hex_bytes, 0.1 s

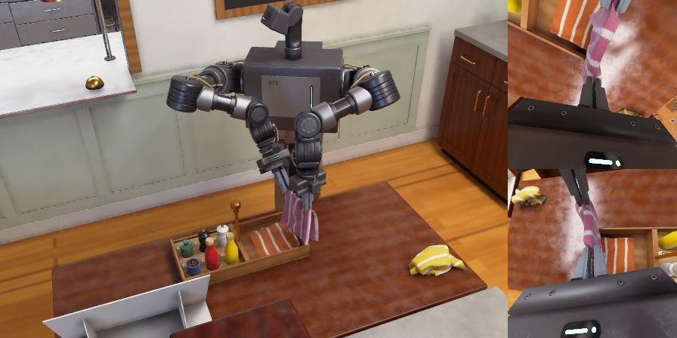R 61 1058 1395, 36 76 -55, -84 0 -54, 7. L 123 1057 1299, 0 100 0, 84 0 54, 3. Base. Camera 1272, -3 57 82, 100 4 0

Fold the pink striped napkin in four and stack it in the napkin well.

8038037F8800800800F64800800800800800800F7180A800755
